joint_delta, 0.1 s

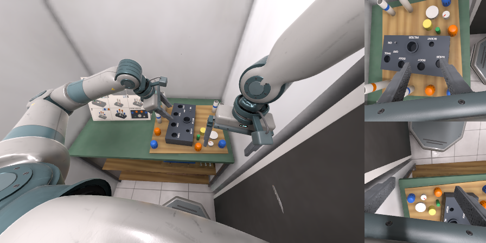R joints 158 -3 -146 140 154 -22 57, 354 -74 328, 0 0 -100, 0 100 0, 128. L joints 62 54 -54 137 -107 87 3, 510 187 274, 33 -32 -89, -91 -35 -21, 63. Torso joints 789. Camera 128 22 708, 61 16 -78, 26 -97 0

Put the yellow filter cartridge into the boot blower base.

L454434469451420468524500
